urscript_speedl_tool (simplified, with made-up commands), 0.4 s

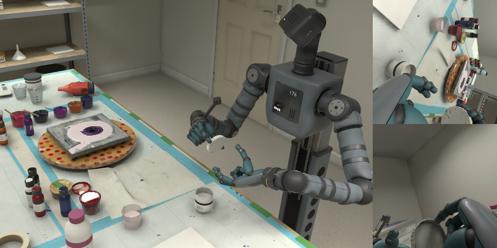R 115 644 1112, 51 26 -82, -60 -57 -55, 40, tips 15 9 124, 16 84 125, 6 45 63, -10 43 56, -22 41 51. L 154 665 1048, -51 -26 82, 61 -78 13, 84, tips 15 2 124, 24 -96 126, 6 -97 125, -10 -40 66, -21 -39 59. Camera 873, 2 46 89, 100 -4 0

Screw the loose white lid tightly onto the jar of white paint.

right: speedl(in_tool([-0.002, -0.003, 0.001, 0.00, 0.00, 0.00]), a=5)
right: rq_move(187)
right: set_thumb([0.000, 0.000, 0.000])
right: set_index([0.000, 0.000, 0.000])
right: set_middle([0.000, 0.000, 0.000])
right: set_ring([0.000, 0.000, 0.000])
right: set_little([0.000, 0.000, 0.000])
left: speedl(in_tool([-0.001, 0.002, 0.002, 0.00, 0.00, 0.00]), a=5)
left: rq_move(33)
left: set_thumb([0.000, 0.000, 0.000])
left: set_index([0.000, 0.000, 0.000])
left: set_middle([0.000, 0.000, 0.000])
left: set_ring([0.000, 0.000, 0.000])
left: set_little([0.000, 0.000, 0.000])
